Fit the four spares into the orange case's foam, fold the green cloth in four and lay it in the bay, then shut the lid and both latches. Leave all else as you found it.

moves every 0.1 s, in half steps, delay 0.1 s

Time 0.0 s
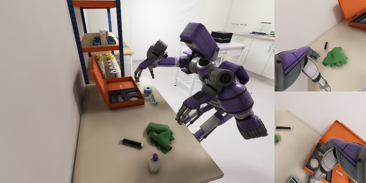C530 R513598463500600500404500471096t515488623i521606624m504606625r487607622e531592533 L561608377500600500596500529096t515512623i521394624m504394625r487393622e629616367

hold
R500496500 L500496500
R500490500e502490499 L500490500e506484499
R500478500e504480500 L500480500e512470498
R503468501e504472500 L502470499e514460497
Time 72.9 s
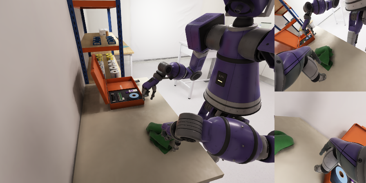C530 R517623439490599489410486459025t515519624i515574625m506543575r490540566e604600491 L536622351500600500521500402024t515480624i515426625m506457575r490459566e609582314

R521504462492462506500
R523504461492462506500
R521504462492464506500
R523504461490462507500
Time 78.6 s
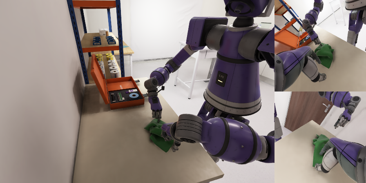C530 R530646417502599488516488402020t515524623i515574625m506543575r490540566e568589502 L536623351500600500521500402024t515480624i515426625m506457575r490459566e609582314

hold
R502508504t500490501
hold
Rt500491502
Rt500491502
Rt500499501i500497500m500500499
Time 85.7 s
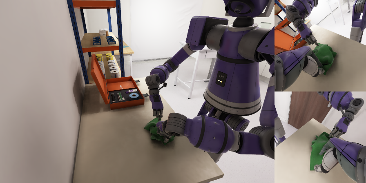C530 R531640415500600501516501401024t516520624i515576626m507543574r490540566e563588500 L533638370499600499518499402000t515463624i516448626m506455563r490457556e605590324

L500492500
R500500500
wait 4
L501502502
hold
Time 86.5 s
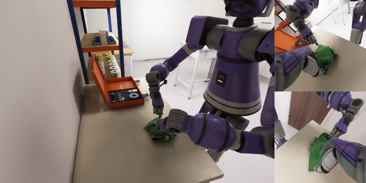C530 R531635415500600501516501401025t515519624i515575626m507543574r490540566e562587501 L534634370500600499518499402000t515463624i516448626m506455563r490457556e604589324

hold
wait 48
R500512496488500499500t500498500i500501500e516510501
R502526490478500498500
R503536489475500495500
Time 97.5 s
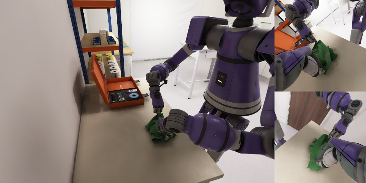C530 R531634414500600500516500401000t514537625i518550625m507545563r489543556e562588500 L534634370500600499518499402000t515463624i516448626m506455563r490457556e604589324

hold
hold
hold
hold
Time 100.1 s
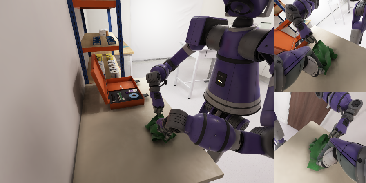C530 R531634414500600500516500401000t514537625i518550625m507545563r489543556e562588500 L534634370500600499518499402000t515463624i516448626m506455563r490457556e604589324

R505522479 L498500510
R505522484 L499500507
R503522489 L498500505
R503514496
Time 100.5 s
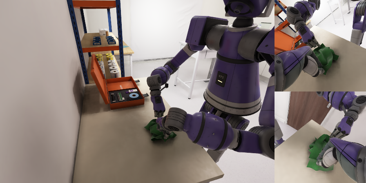C530 R532638410500600500516500401000t514537625i518550625m507545563r489543556e563591496 L533634372500600499518499402000t515463624i516448626m506455563r490457556e603590325

hold
hold
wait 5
Ri502482492
Rt503513495i501489495m500500502r500500502
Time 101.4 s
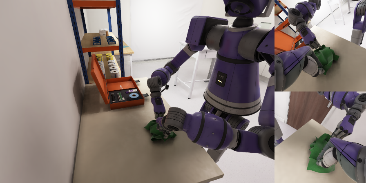C530 R533641409500600500516500401000t514537625i518550625m507545563r489543556e563592495 L533634372500600499518499402000t515463624i516448626m506455563r490457556e603590325

R500498500t502497499i498509501m500499506r501499505
Rt502484500i498521501m500498508r501496507
Rt501480500i497525500m500500506r500497507
Rm500500506r500499505
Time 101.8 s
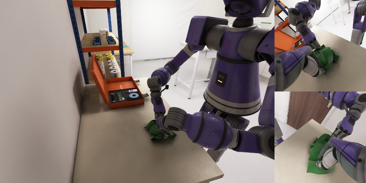C530 R533640409500600500516500401002t515533624i517558626m507543568r490541560e563591495 L533634372500600499518499402000t515463624i516448626m506455563r490457556e603590325

Rt500493500i499508499m500500502r500501503
Rm500500503
hold
hold
hold
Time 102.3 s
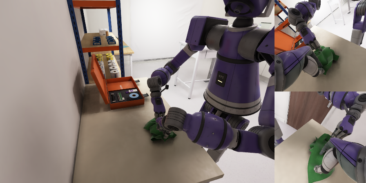C530 R533640409500600500516500401027t515518624i515576625m507543575r490540566e563591495 L533634372500600499518499402000t515463624i516448626m506455563r490457556e603590325

R499496503
R498490505
R496488513
R494486519
R495490516
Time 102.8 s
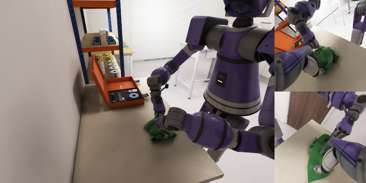C530 R532639410500600500516500401027t515518624i515576625m507544575r490540566e563591497 L533634372500600499518499402000t515463624i516448626m506455563r490457556e603590325

hold
hold
hold
R493522508502496499500 L499500507
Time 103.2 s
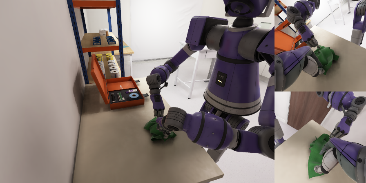C530 R532637412500600500516500401027t515518624i515576625m507544575r490540566e563589498 L533634372500600499518499402000t515463624i516448626m506455563r490457556e603590325

R488542515502492499500 L498500513
R489546513 L496500518
R494536505 L497498515
R499522503 L498500510
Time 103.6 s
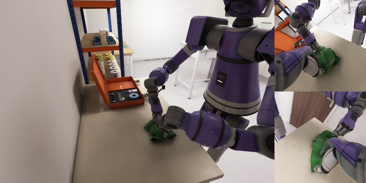C530 R530645414500600501519501402027t515518624i515576625m507544575r490540566e563590498 L533634375500600499518499402000t515463624i516448626m506455563r490457556e602590326

L500500504
hold
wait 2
Rt500506500i500495500
R500506500
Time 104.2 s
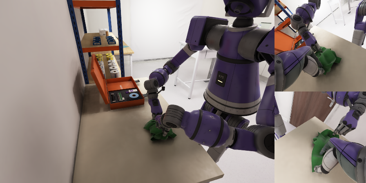C530 R530646414500600501519501402027t515518624i515576625m507544575r490540566e563590497 L533634376500600499518499402000t515463624i516448626m506455563r490457556e602590327

Ri500495500
Rt500505500i500495500
Rt500505500i500495500
Rt500505500i500495500
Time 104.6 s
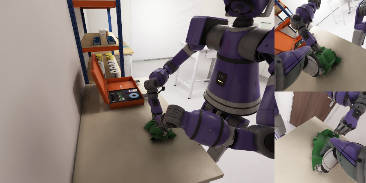C530 R530646414500600501519501402021t515522625i515572625m507544575r490540566e563590497 L533634376500600499518499402000t515463624i516448626m506455563r490457556e602590327

Rt500505500i500494500
Rt501505500i501494500
Rt501505500i501494500
Rt500506500i501493500
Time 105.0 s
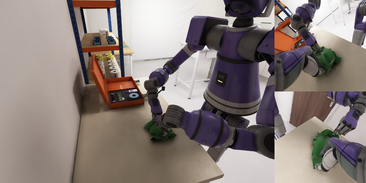C530 R530646414500600501519501402014t515526625i515567626m507544575r490540566e563590497 L533634376500600499518499402000t515463624i516448626m506455563r490457556e602590327

R503504501i500493500
Rt500505500i501493500
Rt500506499i501492499
Ri501492499
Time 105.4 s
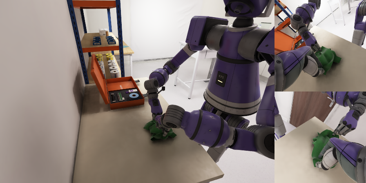C530 R530646414500600501519500402006t515531625i515560626m507544575r490540566e563590497 L533634376500600499518499402000t515463624i516448626m506455563r490457556e602590326

Rt500505500i501492499
Ri501494499
Rt500504500i501494498
Rt501506500i501495499
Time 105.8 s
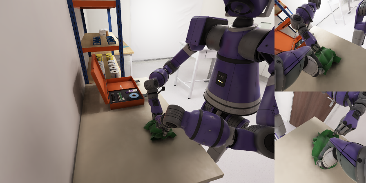C530 R530646414500600501519501402000t515536625i516552626m507544575r490540566e563590497 L533634376500600499518499402000t515463624i516448626m506455563r490457556e602590326

Rt501505500
Rt501501499
Rt500506498i500497499
R500502500t501512496i501491497m500500498r500500499
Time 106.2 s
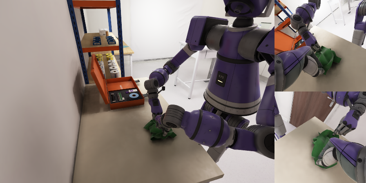C530 R530646414500600501519501402000t515537625i517552626m507544575r490540566e563590497 L533634376500600499518499402000t515463624i516448626m506455563r490457556e602590327

R500476500t502519494i502485494m500500497r500500497
R500446500t502520493i503483493m500500497
R498436501m500500497r500500497
R500450500t503520493m500500497r500500497e494490505
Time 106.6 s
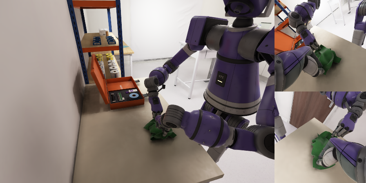C530 R530643414500600501519501402000t514538625i516552626m507544572r490541564e562589498 L533634376500600499518499402000t515463624i516448626m506455563r490457556e602590326

R500472500i501483493m500500497
Rm500500497r500500497
R500500500m500500497
Rm500500497r500501497
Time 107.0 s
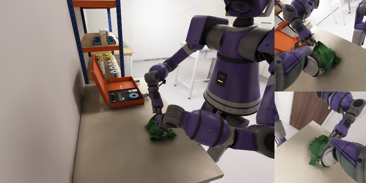C530 R530634414500600501519501402000t515539625i519552626m507544568r490541560e561587499 L533634376500600499518499402000t515463624i516448626m506455563r490457556e602590327

Rm500500497
Rm500500497r500501498
Rm500501498r500501499
Rm500501498r500501499
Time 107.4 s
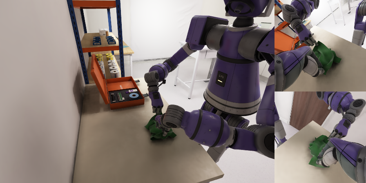C530 R530634414500600501519501402000t515539625i519552626m507544564r490542557e561587499 L533634376500600499518499402000t515463624i516448626m506455563r490457556e602590327

Rr500501499
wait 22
R503496496500502500500 L502496495499498498500
R505490493501506497500 L503490489498494496500
R508480489502512495500 L505484479499488494500
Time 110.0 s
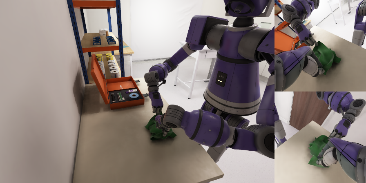C530 R530634414500600501519501402000t515540625i519553626m507545562r490543556e561587499 L533633376500600499518499402000t515463624i516448626m506455563r490457556e602590326

R510474484503518492500 L508478473498482492500
R515466476503522489500 L512470462497476490500
R518458470505526488500 L515464456496472488500t502482494
R520452469504530487500 L514458450495470487500
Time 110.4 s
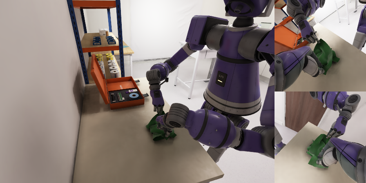C530 R532629411506600502507502400000t515540625i519553626m507545562r490543556e561588497 L535629370506600498530496405000t515463624i516448626m506455563r490457556e604588323

R522452468504532487500 L514456450494468485500
R520452469506532486500 L516456449494468485500
R521450471506532486500 L517458450494468485500
R522450473505532484500 L517456450495468487500
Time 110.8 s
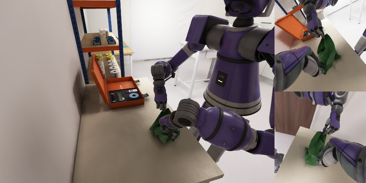C530 R537619405516599503486506401000t515540625i519553626m507545562r490543556e559591492 L538620360516599497550489414000t515463625i516448626m506455563r490457556e608585317

R523450475505532484500 L519454454497468486500
R526446475505528484500 L522450457496470484500
R529442478505524484500e483512450 L525444462494474480500
R533438481503518480500e474502455 L529440469496482479500
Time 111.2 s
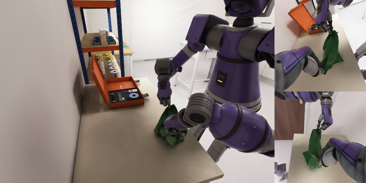C530 R541609400526596502467511406000t515540625i519553626m507545562r490543556e556593484 L542612351525597499565482426000t515463625i516448626m506455563r490457556e611580311

R537434485502514478500e457484469 L534436475498486479500
R540430490501506477500e437460488 L538430482499492476500e492450468
R544426493500502475500e430446496 L542426489498496474500e491430457
R541430497501500477500e436444499 L541432492499500476500e494424458
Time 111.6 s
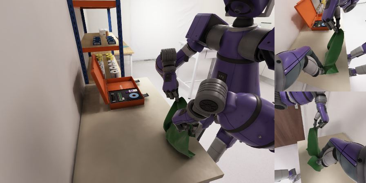C530 R549596396539592500458518411000t515540625i519553626m507545562r490543556e548590477 L549599345539592500571471436000t514463625i517448626m506455563r490457556e611573305

R538438498501500479500e453458493 L538440496501500479500e496432466
R531450499500500482500e469474489 L533450499501500481500e498444474
R523464501500500487500e478480493 L525462500502500486500e498456483
R514476502500500491500e483480502 L513476500e499468489
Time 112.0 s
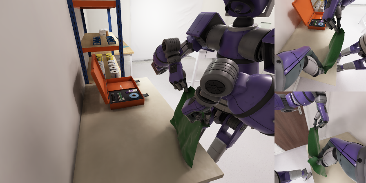C530 R559581395554584501461525412000t515540625i519553626m507545562r490543556e538581475 L559584344554584500565458436000t514463625i517448626m506455563r490457556e610559298

R507486501499500494500e488482506 L506488499500500496500e501480493
Re494490505 L503496501e498490496
hold
hold
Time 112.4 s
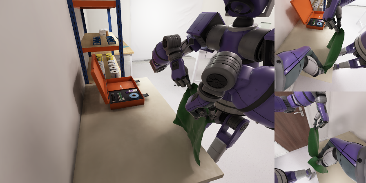C530 R561577395557582500462527412000t515540625i519553626m507545562r490543556e535578476 L561580344558582500563456436000t515463625i517448626m506455563r490457556e610554296

hold
hold
hold
R500500500
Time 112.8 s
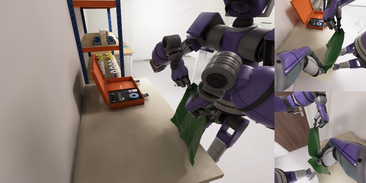C530 R561577395558582500462527412000t515540625i519553626m507545562r490543556e535578476 L561580344558582500563456436000t515463625i517448626m506455563r490457556e610554296

hold
hold
hold
R488506499501500502500 L488506499501500502500
